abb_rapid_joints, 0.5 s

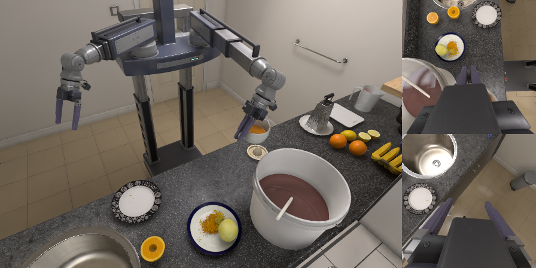R joints 56 4 8 0 -59 0, 349 -614 301, 29 -42 -86, -83 -56 0, 80. L joints -9 127 169 29 -84 -79, 743 -62 300, 3 -50 -87, -100 -5 0, 9. Torso joints 917. Camera 1210 -509 870, -64 39 -66, 50 87 2
T_ROB_R: MoveAbsJ [56.1,4.4,8.5,0.2,-59.2,-0.3], vmax, fine, tool0;
T_ROB_R: g_MoveTo 80.0;
T_ROB_L: MoveAbsJ [-9.3,126.8,169.2,29.5,-83.9,-79.4], vmax, fine, tool0;
T_ROB_L: g_MoveTo 8.8;
Set_torso [917.2];

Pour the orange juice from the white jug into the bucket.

T_ROB_L: MoveAbsJ [-8.9,173.9,214.8,27.6,-76.5,-66.4], vmax, fine, tool0;
T_ROB_L: g_MoveTo 0.0;
